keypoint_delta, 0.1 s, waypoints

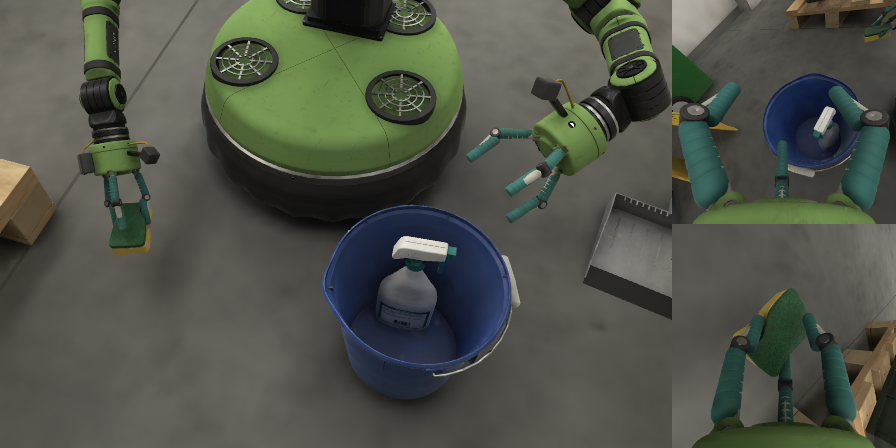R -372 940 621, 17 63 -76, -1 -77 -64, 51. L 216 644 478, -82 35 -45, -51 -7 86, 102. Camera 1083, 1 84 55, 100 -1 0

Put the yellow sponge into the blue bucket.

R536454473538497516553506521 L460528473509514550477537538
